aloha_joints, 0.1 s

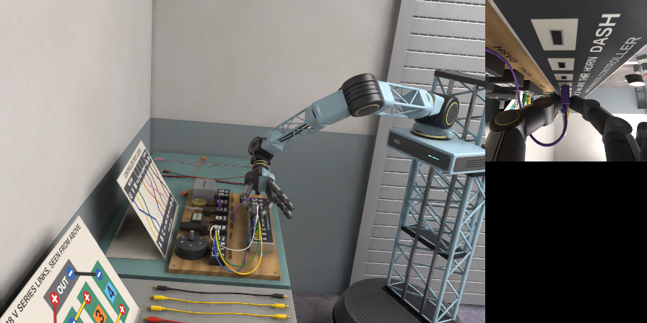R joints -19 77 -51 94 -65 -93 -51, 823 18 910, 35 74 -58, -89 45 3, 5, tips 0 -16 175, 30 117 163, 0 12 177, -30 117 163. Torso joints 625. Base. Camera 1527 1372 1612, -40 -86 -32, -92 39 8
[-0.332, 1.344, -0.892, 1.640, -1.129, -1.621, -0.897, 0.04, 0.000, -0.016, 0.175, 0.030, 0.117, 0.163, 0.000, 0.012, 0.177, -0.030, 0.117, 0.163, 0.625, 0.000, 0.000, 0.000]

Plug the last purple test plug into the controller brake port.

[-0.327, 1.356, -0.884, 1.633, -1.123, -1.616, -0.901, 0.00, 0.000, 0.006, 0.164, 0.030, 0.109, 0.168, 0.000, -0.022, 0.159, -0.030, 0.109, 0.169, 0.625, 0.000, 0.000, 0.000]
